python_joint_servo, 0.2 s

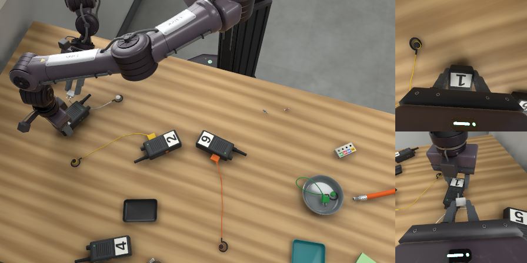R joints 96 18 -118 100 -21 -28 -61, 558 105 82, 57 51 -64, 66 -75 0, 24. L joints 91 15 -112 47 -74 15 -31, 634 185 30, 0 0 -100, 44 -90 0, 55. Torso joints 680. Base. Camera 456 830 1127, -17 -37 -91, -91 42 0
right.servo_j([1.673, 0.309, -2.055, 1.739, -0.370, -0.492, -1.071])
right.gripper.move(0.024)
left.servo_j([1.596, 0.266, -1.952, 0.815, -1.300, 0.266, -0.537])
left.gripper.move(0.055)
torso.move(0.680)
base.move(0.000, 0.000, 0.000)

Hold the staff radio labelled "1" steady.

right.servo_j([1.677, 0.311, -2.051, 1.742, -0.376, -0.491, -1.067])
right.gripper.move(0.000)
left.servo_j([1.616, 0.292, -1.968, 0.869, -1.296, 0.274, -0.284])
left.gripper.move(0.045)
torso.move(0.678)
